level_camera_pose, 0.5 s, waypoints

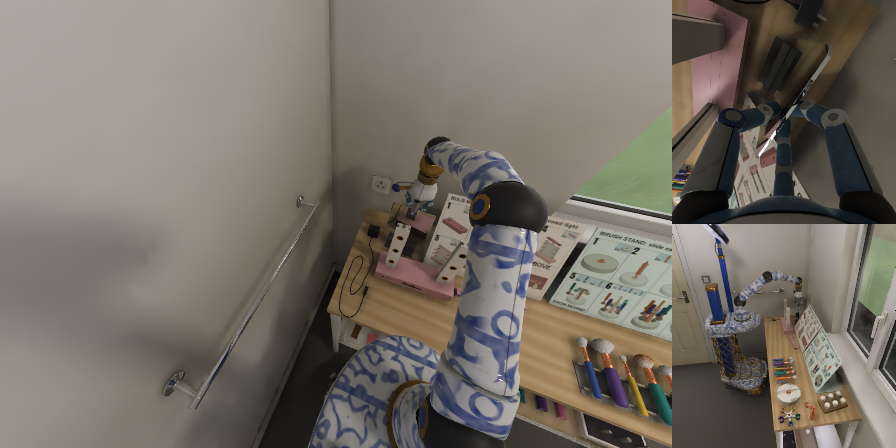R 283 591 562, 1 100 5, 48 -5 87, 12, tips 0 -13 146, 12 7 147, -13 7 147. Base. Head 22 50. Camera 809, 0 77 64, 100 0 0
R571648391501600505548495587012t500500500i500500500m500500500 B500500500 E500500

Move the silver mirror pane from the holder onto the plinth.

R571648391501600506547495588002t500502500i496497500m508496500
